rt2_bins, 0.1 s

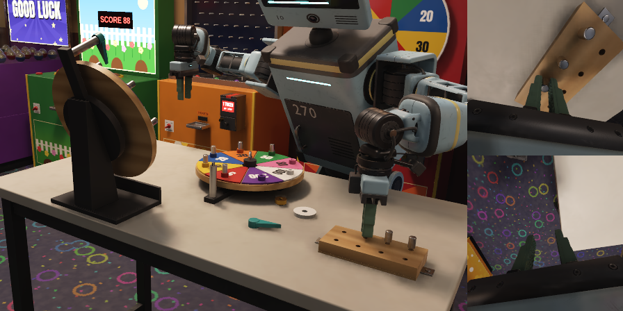R 302 -445 1005, 0 0 -100, 94 33 0, 34. L 502 460 886, 1 1 -100, 79 62 1, 13. Base. Camera 1312 956 1304, -64 -71 -29, -75 66 3

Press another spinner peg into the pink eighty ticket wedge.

0 128 128 128 128 128 128 177 128 128 137 128 128 128 255 128 128 128
